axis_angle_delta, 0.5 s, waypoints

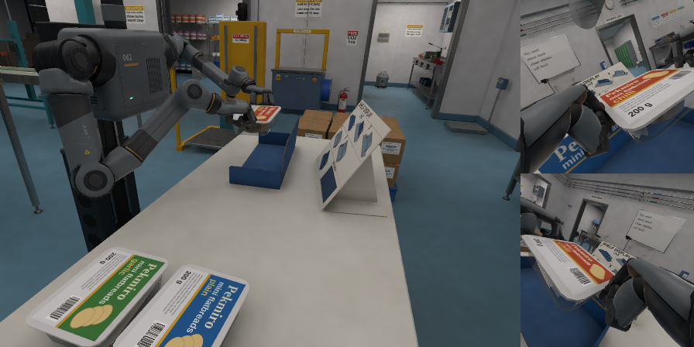R 433 95 201, 25 42 -87, 81 40 42, 0, tips 24 44 81, 24 47 124, 6 44 75, -13 41 67. L 428 315 200, 33 -35 -88, -89 19 -41, 0, tips 24 -43 81, 24 -48 124, 6 -44 75, -13 -40 67. Base. Camera 755 -820 476, -26 87 -42, 95 30 3

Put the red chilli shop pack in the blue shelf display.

right position: -4.9 8.6 -0.8; rotation: -0.02 -0.15 0.99 3.4; thumb: 0.0 0.1 0.0; index: 0.1 0.8 0.2; middle: 0.0 0.0 0.0; ring: 0.0 -0.1 0.1
left position: -5.5 7.4 -0.9; rotation: -0.03 0.61 0.79 0.7; thumb: 0.0 -0.1 0.0; index: 0.1 -0.8 0.2; middle: 0.0 0.0 0.0; ring: 0.0 0.0 0.0
base: 0.0 0.0 0.0
